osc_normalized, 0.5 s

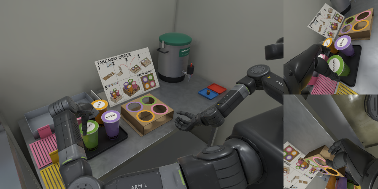R 488 -1 73, 92 39 -8, -3 -13 -99, 26, tips 15 27 124, 21 68 125, 4 67 126, -12 68 121, -27 70 109. L 528 462 170, 12 -7 -99, -84 53 -14, 96, tips 15 13 123, 21 -106 124, 4 -106 125, -13 -107 121, -28 -104 102. Base. Camera -142 514 748, 75 -35 -56, -42 -91 0

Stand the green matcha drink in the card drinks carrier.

[0.002, 0.000, -0.001, 0.000, 0.000, 0.000, 0.46, 0.000, 0.000, 0.000, 0.000, 0.000, 0.000, 0.000, 0.000, 0.000, 0.000, 0.000, 0.000, 0.000, 0.000, 0.000, 0.006, -0.001, -0.223, 0.000, 0.000, 0.000, -1.00, 0.000, 0.000, 0.000, 0.000, 0.000, 0.000, 0.000, 0.000, 0.000, 0.000, 0.000, 0.000, 0.000, 0.000, 0.000, 0.000, 0.000, 0.000]
